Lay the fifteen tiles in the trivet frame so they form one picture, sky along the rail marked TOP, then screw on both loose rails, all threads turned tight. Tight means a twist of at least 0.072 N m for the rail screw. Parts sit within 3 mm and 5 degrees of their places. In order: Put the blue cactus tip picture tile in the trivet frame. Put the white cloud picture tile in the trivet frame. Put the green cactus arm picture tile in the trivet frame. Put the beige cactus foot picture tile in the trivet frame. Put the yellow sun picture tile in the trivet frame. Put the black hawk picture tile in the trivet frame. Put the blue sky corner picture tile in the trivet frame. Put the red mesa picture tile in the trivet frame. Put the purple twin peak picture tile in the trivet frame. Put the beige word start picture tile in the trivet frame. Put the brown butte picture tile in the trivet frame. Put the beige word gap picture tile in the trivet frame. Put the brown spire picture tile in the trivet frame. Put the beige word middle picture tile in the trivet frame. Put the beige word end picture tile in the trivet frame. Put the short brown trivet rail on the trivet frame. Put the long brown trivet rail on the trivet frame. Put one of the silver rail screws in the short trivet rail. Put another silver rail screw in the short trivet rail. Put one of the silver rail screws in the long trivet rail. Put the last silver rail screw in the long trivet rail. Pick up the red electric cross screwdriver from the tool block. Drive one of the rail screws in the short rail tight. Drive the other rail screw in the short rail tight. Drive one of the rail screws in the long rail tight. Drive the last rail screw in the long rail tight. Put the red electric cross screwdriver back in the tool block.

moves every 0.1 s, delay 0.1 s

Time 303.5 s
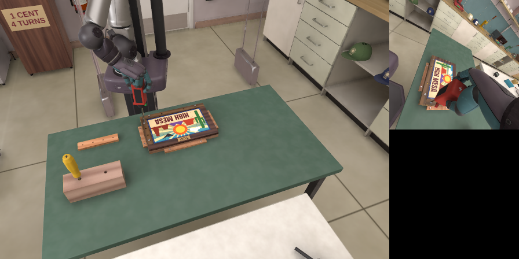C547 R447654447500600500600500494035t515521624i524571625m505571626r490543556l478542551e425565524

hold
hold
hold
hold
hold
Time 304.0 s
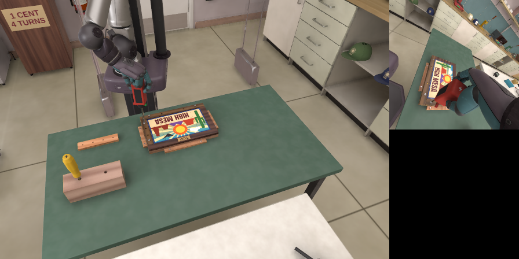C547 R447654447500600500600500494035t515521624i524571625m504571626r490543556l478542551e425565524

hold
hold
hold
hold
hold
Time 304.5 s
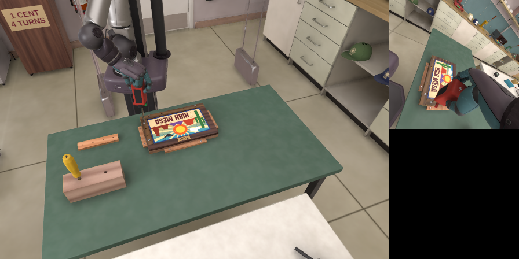C547 R447654447500600500600500494035t515521624i524571625m504571626r490543556l478542551e425565524

Rt504543482i498478493
hold
hold
hold
hold
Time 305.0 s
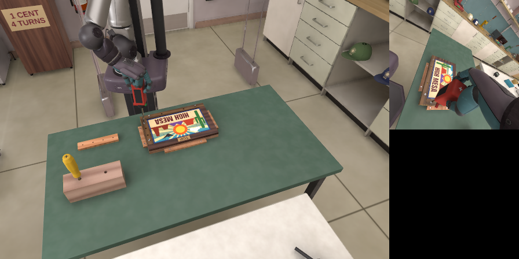C547 R447654447500600500600500494035t514521624i524571625m505571626r490543556l478542551e425565524

hold
hold
hold
hold
hold
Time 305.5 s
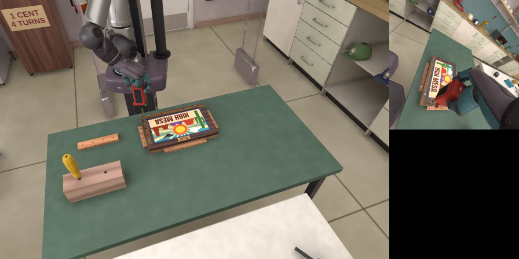C547 R447654447500600500600500494035t514521624i524571625m505571626r490543556l478542551e425565524

hold
hold
R499502501
R499503501
hold
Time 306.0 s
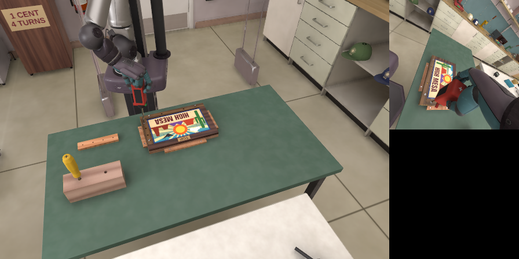C547 R447654447500600500600500494035t514521624i524571625m505571626r490543556l478542551e425565524

R499504501
hold
hold
Rt506543482m501479491
hold
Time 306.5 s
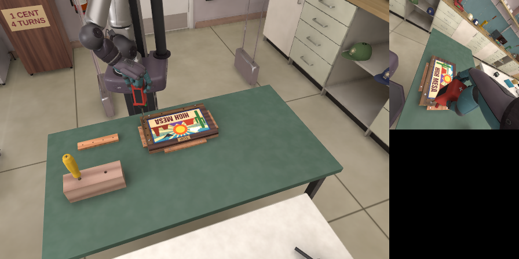C547 R447654447500600500600500494035t513521624i524571625m505571626r490543556l478542551e425565524

R499504500
hold
hold
hold
hold
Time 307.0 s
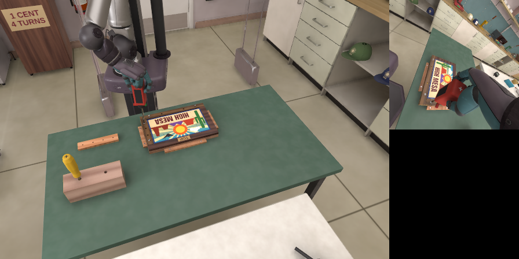C547 R447655447500600500600500494035t513521624i525571625m507571625r490543556l478542551e425565524

R499504501
Rt507543482
R499504501500501500500
hold
hold
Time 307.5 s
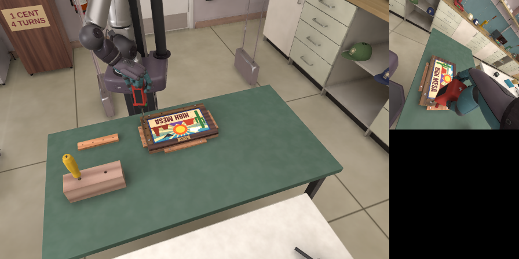C547 R447655447500600500600500494035t514521624i525571625m507571625r490543556l478542551e425565524

hold
hold
Rt509543482
R499499500
Rt512543482m498477491
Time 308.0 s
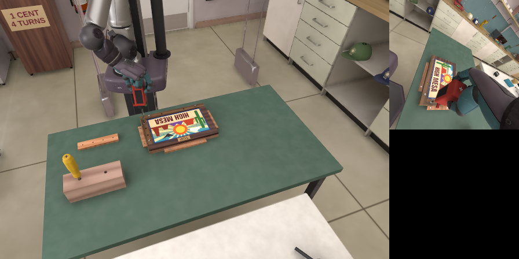C547 R447655447500600500600500494035t510522624i525570625m507573626r490543556l478542551e425565524

hold
Rt516543482i496480494m498475490
hold
Rt517543482
R499499501500497500500
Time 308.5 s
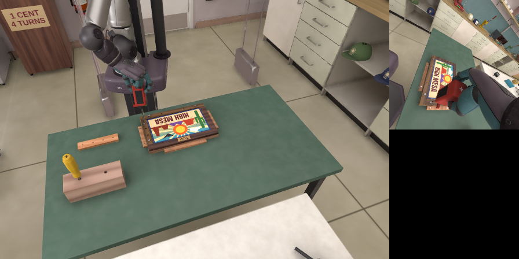C547 R447655447500600500600500494035t511522624i525570625m508573626r490543556l478542551e425565524

R499499501500493500500
R499499501500489500500
R499499501500488500500
R499499502500487500500
R498499502500487500500
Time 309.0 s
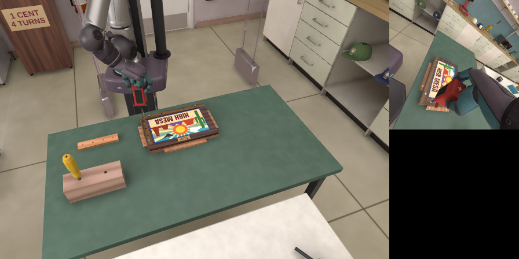C547 R447655447500600500600500505035t517521624i524571625m507571625r490543556l478542551e423565520

R499497502500490500500i497478493m498479491
R499496501
R499495501
Rt504544481
hold
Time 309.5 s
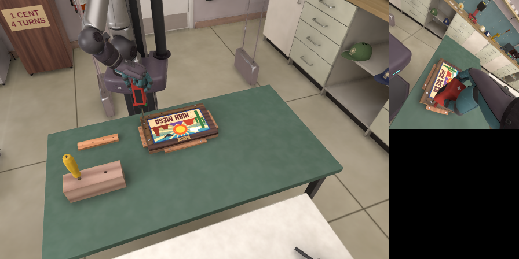C547 R447655447499600500599500516035t521520624i523572625m506570625r490543556l478542551e422565518

hold
Rt500544482i498477493m499482492
hold
hold
R499496501t499544482
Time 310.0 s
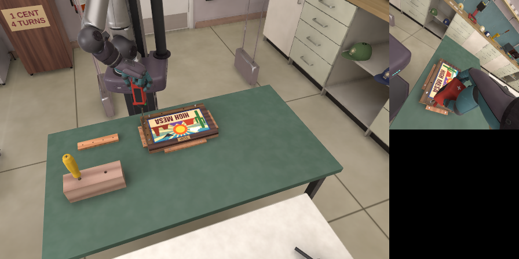C547 R447654447500600500599500516035t521521624i523572625m505569625r490543556l478542551e422565518

R500493501500499500500
R503489504500495500500
R507486509500488500500t499543482
R512489514500481500500
R515495518500476500500
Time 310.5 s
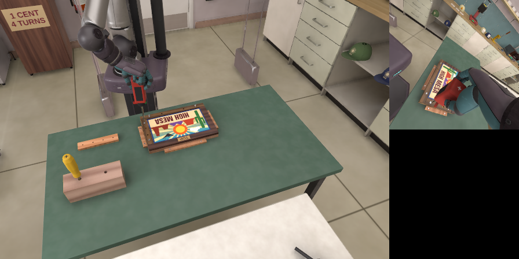C547 R448651448499600500598500522035t518521624i523572625m504570625r490543556l478542551e422565519

R513501515500479500500
R508504510
hold
R500501503500498499500
hold
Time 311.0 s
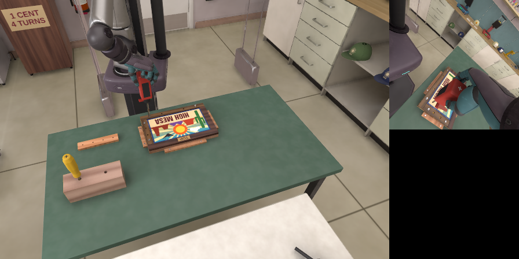C547 R452651452499600500591501542035t515521624i523572625m504571625r490543556l478542551e422565518

R499499501
hold
Rt502543482
hold
hold
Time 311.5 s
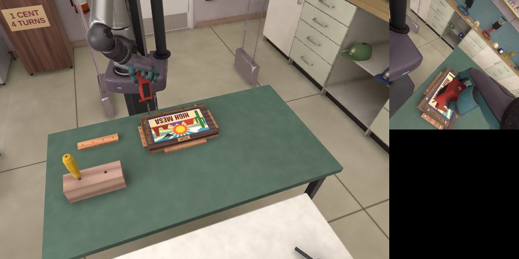C547 R453652453500600500591500542035t515521624i523572625m504571625r490543556l478542551e422565518

hold
Rm501478491
hold
hold
hold
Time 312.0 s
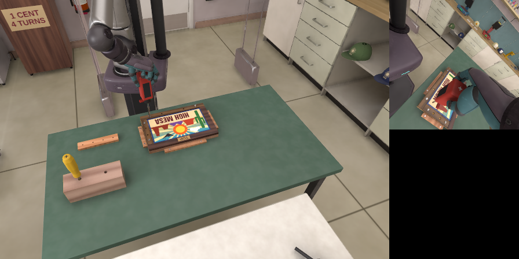C547 R452652453500600500591500542035t512521624i524571625m506572626r490543556l478542551e422565518

hold
hold
hold
Rt507542483
hold
hold
